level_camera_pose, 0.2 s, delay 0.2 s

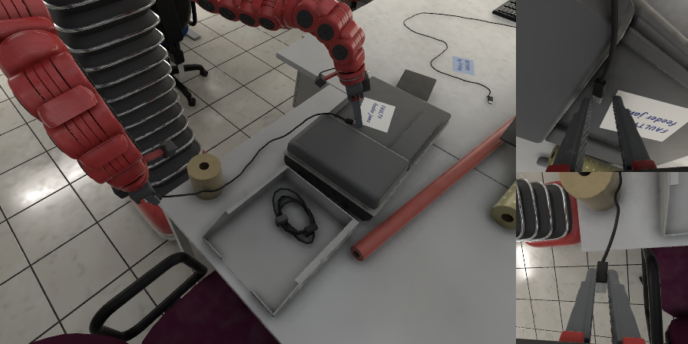R -224 581 365, -2 96 28, 54 25 -81, 14. L 307 604 652, 36 92 -14, 9 11 99, 27. Camera 730, 2 80 60, 100 -2 0
R444645341498596528554525419014 L577651413536592486509511599027

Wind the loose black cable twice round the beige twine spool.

R444645341498596528554525420000 L574652416534594492506506600027
